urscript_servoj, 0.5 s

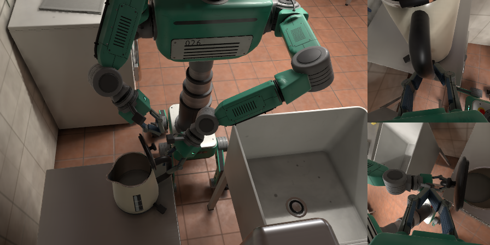R joints 160 -11 -19 123 69 -62 -67, 444 -227 1027, 22 59 -78, 17 -81 -56, 0. L joints 103 -6 60 91 68 27 52, 467 -201 833, 27 -59 -76, -91 -42 0, 24. Torso joints 244. Camera 912 -272 1715, -57 14 -81, 15 99 6
servoj([2.7869, -0.1994, -0.3331, 2.1469, 1.2083, -1.0795, -1.1750]) # right
rq_move(255) # right
servoj([1.8056, -0.1124, 1.0547, 1.5855, 1.1920, 0.4658, 0.9142]) # left
rq_move(203) # left
set_torso([0.244])

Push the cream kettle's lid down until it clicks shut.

servoj([2.7166, -0.1386, -0.4349, 2.0588, 1.1264, -1.1208, -1.1649]) # right
servoj([1.8028, -0.1125, 1.0544, 1.5849, 1.1861, 0.4663, 0.9183]) # left
rq_move(230) # left
set_torso([0.245])
